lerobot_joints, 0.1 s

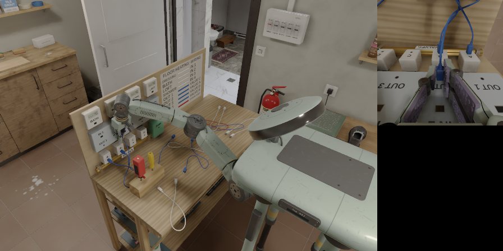R joints 18 108 -80 56 90 -96 38, 903 129 1005, 26 1 -97, -2 100 0, 13. Torso joints 590. Base. Camera -46 738 1919, 49 -62 -62, -78 -63 1
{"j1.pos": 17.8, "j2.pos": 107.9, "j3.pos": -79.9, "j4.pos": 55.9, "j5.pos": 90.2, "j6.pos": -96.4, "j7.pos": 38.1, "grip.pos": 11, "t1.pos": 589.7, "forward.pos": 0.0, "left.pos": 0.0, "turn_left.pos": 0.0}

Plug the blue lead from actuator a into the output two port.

{"j1.pos": 17.8, "j2.pos": 107.9, "j3.pos": -79.9, "j4.pos": 55.8, "j5.pos": 90.1, "j6.pos": -96.3, "j7.pos": 38.1, "grip.pos": 0, "t1.pos": 589.7, "forward.pos": -0.2, "left.pos": 0.0, "turn_left.pos": 0.0}
